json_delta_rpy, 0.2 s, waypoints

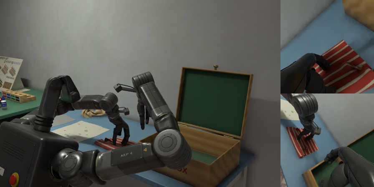R 483 -216 192, 0 0 -100, 87 50 0, 49, tips 15 15 125, 24 79 126, 6 79 126, -10 40 66, -22 39 60. L 559 1 23, -27 0 -96, -96 0 27, 52, tips 15 -13 125, 24 -80 125, 6 -80 125, -10 -41 66, -21 -39 59. Base. Camera -420 -942 615, 75 62 -25, 63 -77 -1

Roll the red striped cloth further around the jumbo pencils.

{"right": {"position": {"x": 0.0, "y": 0.0, "z": 0.1}, "grip": 0.52, "thumb": {"thumb_x": 0.1, "thumb_y": -0.7, "thumb_z": 0.0}, "index": {"index_x": 0.0, "index_y": 0.2, "index_z": 0.0}, "middle": {"middle_x": 0.0, "middle_y": 0.1, "middle_z": 0.0}, "ring": {"ring_x": 0.0, "ring_y": 0.0, "ring_z": 0.1}, "little": {"little_x": 0.2, "little_y": 0.0, "little_z": 0.1}}, "left": {"position": {"x": 1.9, "y": 0.3, "z": -1.1}, "rotation": {"roll": 0.1, "pitch": -0.4, "yaw": -0.5}, "grip": 0.59, "thumb": {"thumb_x": 0.8, "thumb_y": 2.4, "thumb_z": 0.0}, "index": {"index_x": 0.8, "index_y": -2.6, "index_z": 0.5}, "middle": {"middle_x": 0.0, "middle_y": -3.0, "middle_z": 0.0}, "ring": {"ring_x": 0.0, "ring_y": -0.1, "ring_z": 0.2}, "little": {"little_x": 0.3, "little_y": 0.0, "little_z": 0.0}}, "base": {"forward": 0.0, "left": 0.1, "turn_left": 0.0}}
